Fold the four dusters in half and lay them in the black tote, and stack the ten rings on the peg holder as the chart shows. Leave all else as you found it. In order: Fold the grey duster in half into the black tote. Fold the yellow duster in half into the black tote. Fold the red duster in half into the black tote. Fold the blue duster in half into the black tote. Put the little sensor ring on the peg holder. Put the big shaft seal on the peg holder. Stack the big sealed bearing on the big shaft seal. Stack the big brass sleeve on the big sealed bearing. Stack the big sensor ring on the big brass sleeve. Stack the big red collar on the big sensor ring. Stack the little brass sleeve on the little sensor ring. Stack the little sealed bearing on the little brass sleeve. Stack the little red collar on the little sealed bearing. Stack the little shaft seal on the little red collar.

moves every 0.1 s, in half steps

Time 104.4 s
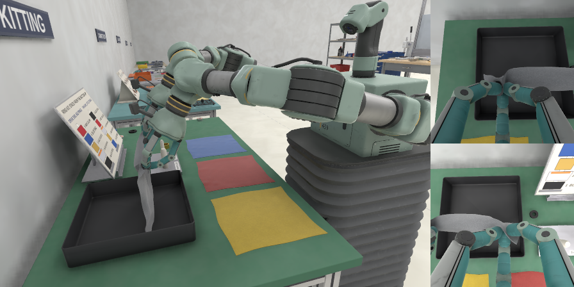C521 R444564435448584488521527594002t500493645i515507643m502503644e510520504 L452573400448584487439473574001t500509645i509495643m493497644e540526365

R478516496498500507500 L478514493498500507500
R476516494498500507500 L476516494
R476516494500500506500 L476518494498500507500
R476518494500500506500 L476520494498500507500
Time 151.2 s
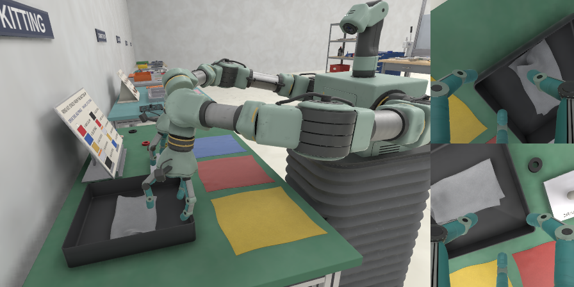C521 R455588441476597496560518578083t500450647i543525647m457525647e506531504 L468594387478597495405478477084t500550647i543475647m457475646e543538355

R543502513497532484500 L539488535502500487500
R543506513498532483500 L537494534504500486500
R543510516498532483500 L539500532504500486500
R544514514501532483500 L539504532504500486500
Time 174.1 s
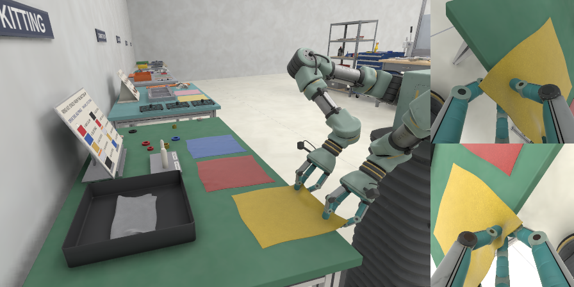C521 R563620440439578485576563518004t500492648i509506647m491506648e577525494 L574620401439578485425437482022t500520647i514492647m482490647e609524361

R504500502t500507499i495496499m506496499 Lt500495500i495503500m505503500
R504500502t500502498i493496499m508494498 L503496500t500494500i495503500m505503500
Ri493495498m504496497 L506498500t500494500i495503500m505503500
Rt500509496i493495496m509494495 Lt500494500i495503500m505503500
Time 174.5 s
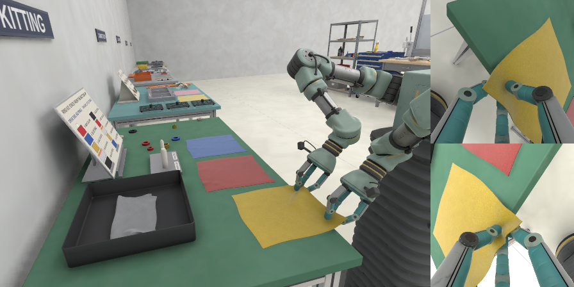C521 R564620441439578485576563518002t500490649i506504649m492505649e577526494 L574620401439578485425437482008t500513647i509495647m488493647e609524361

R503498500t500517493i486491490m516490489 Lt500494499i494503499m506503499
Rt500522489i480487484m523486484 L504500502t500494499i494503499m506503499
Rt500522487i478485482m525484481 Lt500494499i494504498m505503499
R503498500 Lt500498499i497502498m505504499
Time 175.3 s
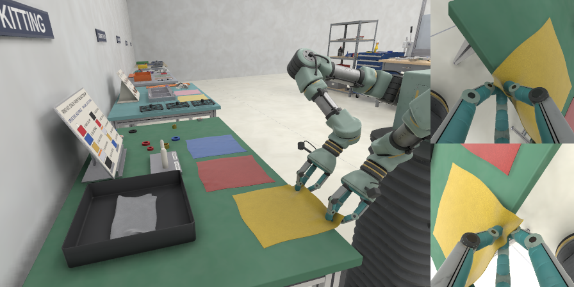C521 R564620441439578485576563518000t500493648i505506648m493506649e577526494 L575620401439578485425437482001t500511648i506496648m495496649e609524361

Lt500481490i479513485m520512484
Lt500480489i477514483m522514483
hold
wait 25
R503494500 L502494499499500498500
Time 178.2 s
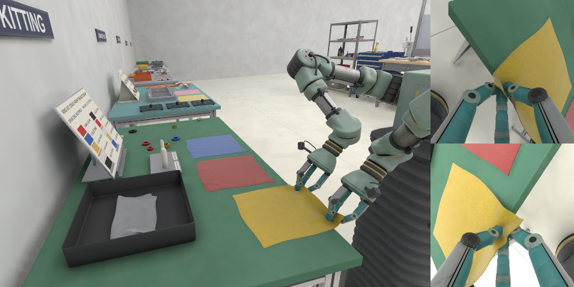C521 R564620441439578485576563518000t500493648i505506648m493506649e577526494 L575620401439578485425437482000t500509647i505496648m495496648e609524361

R501490502 L500490500
R500486500499500498500 L497486500
R500482500 L496482498502500499500
R499478498500500497500 L495478497502500496500
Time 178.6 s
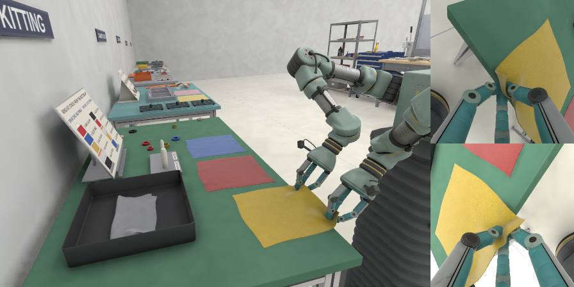C521 R564618440440578485576562518000t500493648i505506648m493506649e577524496 L574618401440578485424438482000t500509647i505496647m495497648e610522361

R497474500e508478509 L493472498
R493470498502500496500e509474511 L490470498502500496500
R490464498 L487464498502500496500
R486458496500500494500 L483460496502500496500
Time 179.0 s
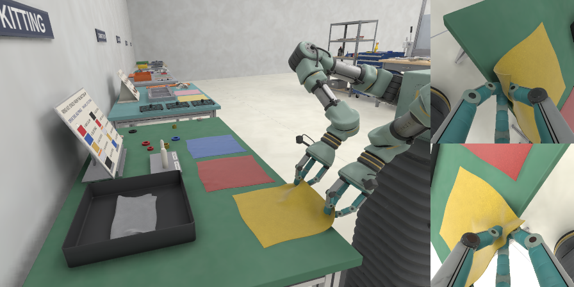C521 R562613440441580486578560519000t500493648i505506648m493506649e579519498 L572613401442580486422440481000t500509647i505497647m495496648e613518358

R483456496 L480456496500500494500e521468490
R479450494500500494500 L478450496500500494500e523464493
R476446494500500494500 L476446494500500494500e525464492
R473444494502500493500 L473444494502500496500e525468489
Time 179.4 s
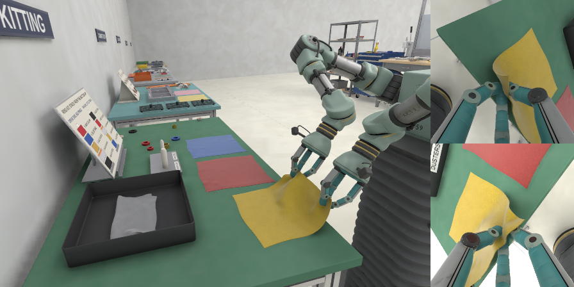C521 R558605439444582486580558519000t500493648i505506648m493506649e581514502 L568605400445582486420443481000t500509647i505497647m495496648e617511356

R473444494 L472442492503500495500
R472444492502500496500t500521488 L472444492502500493500
R472442492500500494500 L473444494502500493500
R473444494502500493500 L473444494500500494500m521513483
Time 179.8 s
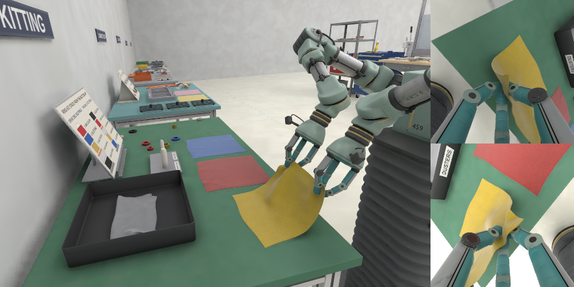C521 R553595438447584487582554519000t500493648i505506648m493506649e585508505 L562595398448584488418447481000t500509647i506497647m495496648e622506355

R473442494502500493500e514474504 L473444494500500494500
R476442494502500493500 L476442494500500494500
R478438493 L478438496502500496500
R482436495502500496500 L482434495502500496500
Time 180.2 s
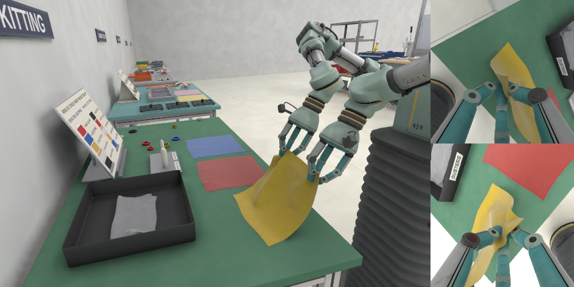C521 R548585437451586488584551520000t500493648i505506648m493506649e588503507 L557584397451586488416450480000t500509647i506497647m495496647e625502354

R483432496502500496500 L485432495502500496500
R487428498502500496500 L487428498500500494500
R489426499500500497500 L490426498502500496500
R492424499502500496500 L490424498502500496500
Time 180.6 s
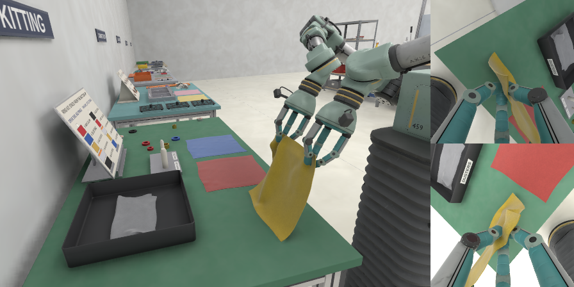C521 R545572436453588489585548521000t500493648i505506648m493506649e591498508 L554572396454588489414453480000t500509647i506497647m495496647e628497355

R490424498502500496500 L490424498502500496500e513476515
R492424497502500496500 L490424498
R490424498502500496500 L492424497499500496500
R490424498500500494500 L493424498499500496500
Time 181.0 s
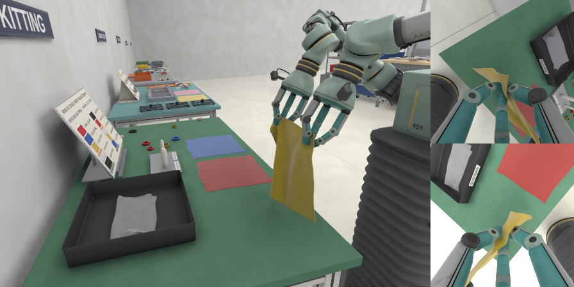C521 R543558436456589490587545521000t500493648i505506648m493506649e594494507 L552558396456589489413455480000t500509647i506497647m495496647e632492357

R492424497 L492426499502500496500
R493434498500500497500 L492432499502500496500
R496444498 L493442498
R496456498502502499500 L496456498
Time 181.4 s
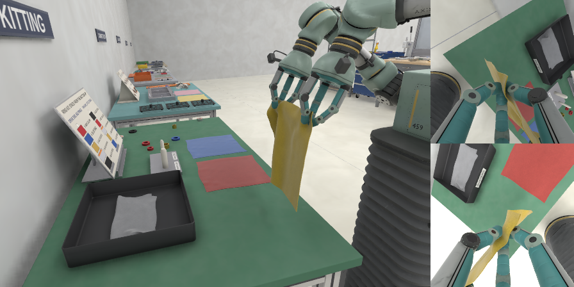C521 R541546435458590490588543521000t500493648i505506648m493506649e597490505 L550546395459591490412458479000t500509647i506497647m495496647e633489361

R499466498 L499468498500500500500
R500480500 L500480500
R501490502500500500500
hold
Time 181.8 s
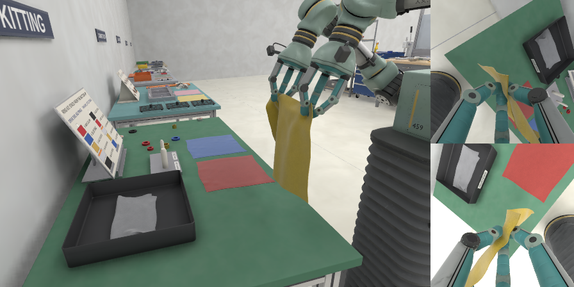C521 R540542435458590490588543521000t500493648i505506648m493506649e598489503 L550542395459591490412458479000t500509647i506497647m495496647e633488362

hold
hold
R503498500
hold
